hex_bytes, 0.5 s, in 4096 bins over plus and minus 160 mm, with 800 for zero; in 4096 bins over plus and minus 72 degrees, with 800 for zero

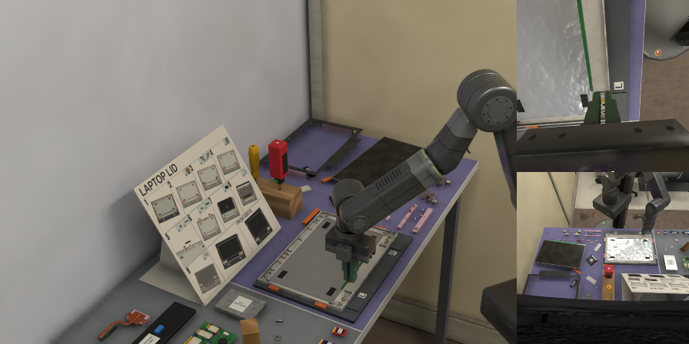R 148 1081 1276, 1 100 0, 84 0 -54, 6. Base. Camera 1142, -4 52 86, 100 7 0

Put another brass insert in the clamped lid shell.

5FD7FA8FB800800800F6C800800800
